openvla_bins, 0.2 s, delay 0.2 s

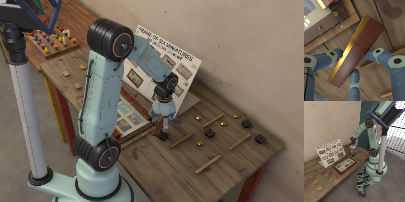R 48 97 1337, -1 72 70, 92 28 -27, 39, tips 0 -30 147, 22 14 147, -23 14 146. Base. Camera 1075, 1 -72 -69

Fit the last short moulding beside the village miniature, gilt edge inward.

97 131 135 127 156 154 43 128 128 128 128 128 128 128 128 128 128 128 128
